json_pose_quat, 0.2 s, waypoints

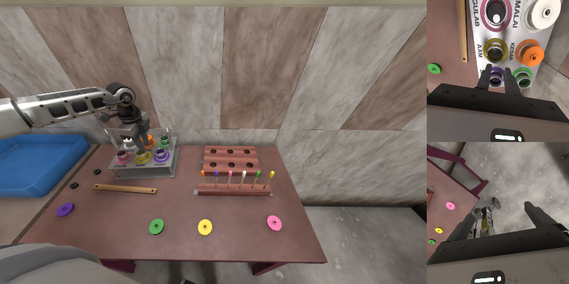R 270 -400 1053, 0 0 -100, -34 -94 0, 110. L 435 404 948, 1 1 -100, 99 14 1, 27. Base. Camera 120 23 1342, 70 21 -68, 28 -96 0
{"right": {"position": [0.270, -0.400, 1.053], "rotation": [0.001, -0.985, 0.174, -0.001], "gripper": 0.110}, "left": {"position": [0.435, 0.404, 0.948], "rotation": [0.001, 0.655, 0.756, 0.005], "gripper": 0.027}, "base": [0.000, 0.000, 0.000]}

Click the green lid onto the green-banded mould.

{"left": {"position": [0.396, 0.377, 0.931], "rotation": [0.002, 0.655, 0.756, -0.002], "gripper": 0.030}}
